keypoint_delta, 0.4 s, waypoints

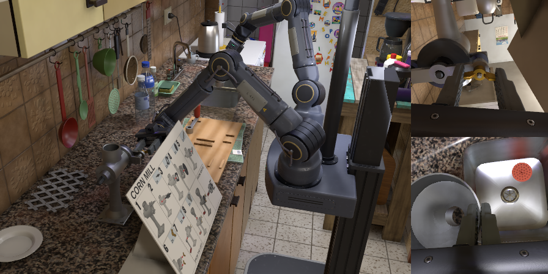R 100 645 2023, -50 86 5, 24 8 97, 4. L -175 678 1203, -24 0 -97, 95 -21 -24, 37. Base. Camera 853, 1 46 89, 100 -3 0

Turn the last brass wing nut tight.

R500500500502499504499499496 L500501500514495497490503503 B500500500
